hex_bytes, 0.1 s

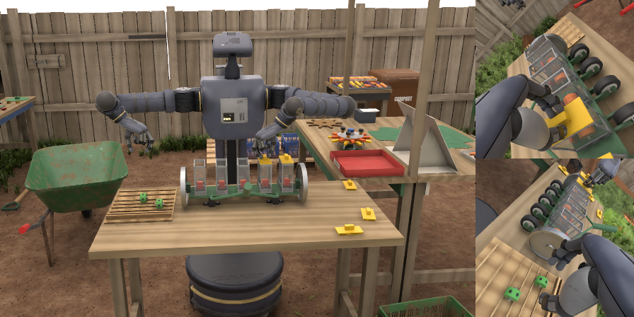R -388 525 1639, 0 100 0, 100 0 7, 42, tips 15 18 124, 24 75 125, 6 75 125, -10 40 66, -21 39 60. L 99 557 1642, -2 100 0, 100 2 6, 15, tips 15 -32 125, 24 -63 125, 7 -62 126, -10 -42 56, -22 -42 51. Base. Camera 750, 0 33 94, 100 1 0

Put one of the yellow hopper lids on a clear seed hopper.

80080080080080080091680080080080080080080080080080080080080080080080080579D800800800A5D8008318008007DC7FF8007D57FF80180881A7FE806814800800800
